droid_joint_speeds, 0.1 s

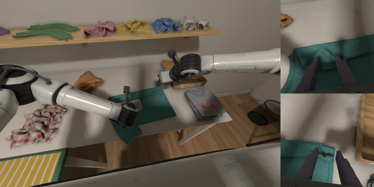R joints 99 53 -110 119 -123 63 -108, 527 -207 879, 53 4 -85, 8 -100 0, 45. L joints 86 9 -117 113 -148 89 -58, 481 24 811, 73 6 -68, 8 -100 0, 40. Torso joints 319. Base. Head -9 51. Camera 145 -12 1283, 62 -10 -78, -15 -99 0

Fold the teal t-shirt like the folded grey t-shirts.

[0.00, 0.00, 0.00, 0.00, 0.00, 0.00, 0.00, 0.65, -0.01, 0.03, 0.04, 0.18, 0.09, 0.07, 0.06, 0.69, 0.000, 0.000, 0.000, 0.00, 0.00, 0.00]
